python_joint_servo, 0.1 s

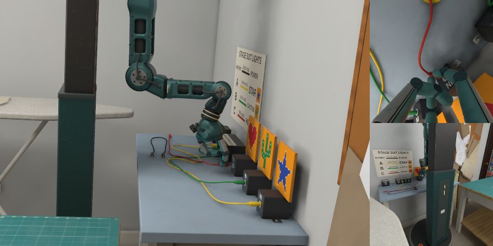R joints 15 -6 98 -4 -111 -14, 347 -69 37, 36 -1 -93, 93 -4 36, 19, tips 0 29 104, 10 6 149, -11 6 150. Torso joints 812. Base. Camera -56 -1554 491, 18 96 -21, 98 -17 7
arm.servo_j([0.269, -0.110, 1.716, -0.076, -1.930, -0.240])
arm.gripper.move(0.019)
arm.move_thumb(0.000, 0.029, 0.104)
arm.move_index(0.010, 0.006, 0.149)
arm.move_middle(-0.011, 0.006, 0.150)
torso.move(0.812)
base.move(0.000, 0.000, 0.000)

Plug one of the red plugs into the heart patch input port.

arm.servo_j([0.266, -0.105, 1.710, -0.075, -1.930, -0.237])
arm.gripper.move(0.004)
arm.move_index(-0.005, -0.003, 0.139)
arm.move_middle(0.005, -0.003, 0.139)
